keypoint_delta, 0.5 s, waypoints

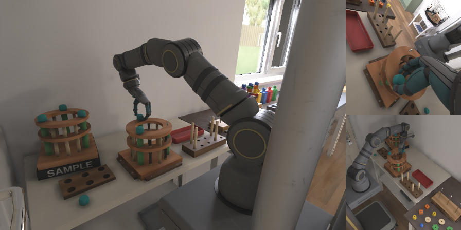R -123 270 724, -18 98 11, 84 21 -50, 30, tips 12 18 104, 20 60 105, 5 61 105. Base. Camera 442, 1 34 94, 100 -3 0

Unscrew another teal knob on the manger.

R500501500507502494491498505t500505500i500493500m500495500
